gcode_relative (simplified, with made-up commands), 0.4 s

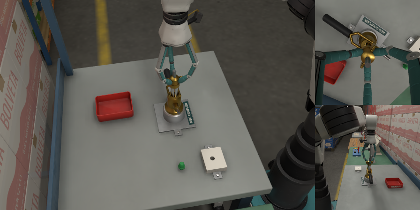R 441 -155 173, 0 0 -100, 0 100 0, 20, tips 0 -16 198, 14 8 198, -14 8 198. Camera 596 476 814, -10 -64 -76, -98 20 -3

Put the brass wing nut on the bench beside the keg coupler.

G91 G1 X3.8 Y3.3 Z29.3 A0.0 B-0.2 C0.0 S5.5
